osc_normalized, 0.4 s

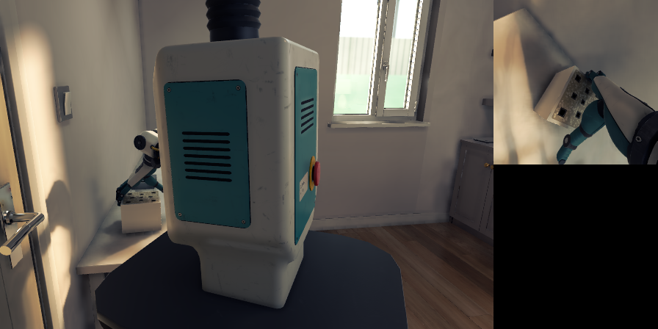R 529 -486 853, -7 -29 -95, 85 47 -21, 96, tips 15 -36 106, 21 133 105, 4 132 107, -13 132 103, -30 123 86. Base. Camera -157 404 1269, 33 -91 -26, -94 -35 1

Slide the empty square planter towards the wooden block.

[-0.151, -0.092, 0.001, 0.000, 0.000, 0.000, -1.00, 0.000, 0.000, 0.000, -0.002, -0.012, 0.006, 0.000, -0.006, 0.001, -0.001, -0.002, 0.007, 0.000, 0.000, 0.000, 0.000, 0.000, 0.000]
